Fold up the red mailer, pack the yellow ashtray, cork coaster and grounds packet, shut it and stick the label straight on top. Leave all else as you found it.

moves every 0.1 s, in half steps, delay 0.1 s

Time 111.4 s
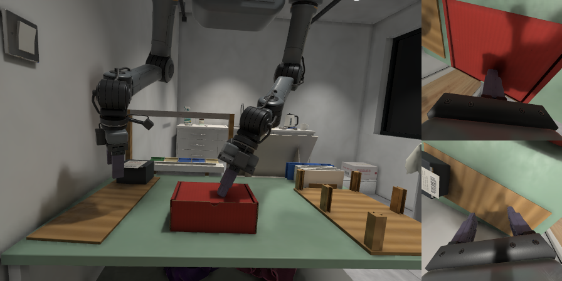C507 R430545408488594533546534418068e447459472 L508554389461590483591541506000e571463466

R475520612535548515500 L512476503e517500513
R477518611535548515500 L525448508500500498500e526496532
R479518613535548513500 L553448518500500496500
R480518605533546513500 L576466524502502496500
R489510563521528508500 L590476527504502496500
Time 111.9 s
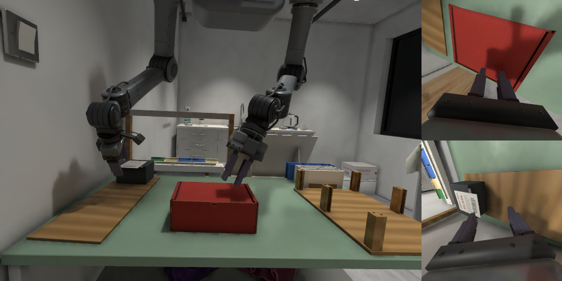C507 R423550439500577564502564423068e450459474 L519545392462591484592539506040e578461475

R496502520 L592478527504500496500
L590480527502502496500
L590480529502502496500
L590478529504500496500
L584480527504500494500
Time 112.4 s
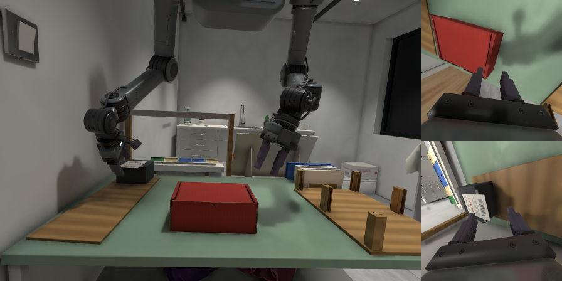C507 R422551441502575567499567425068e450459473 L544539400465593488593536507040e582458486

L551488516502502496500
L518496505
L500500498
hold
hold
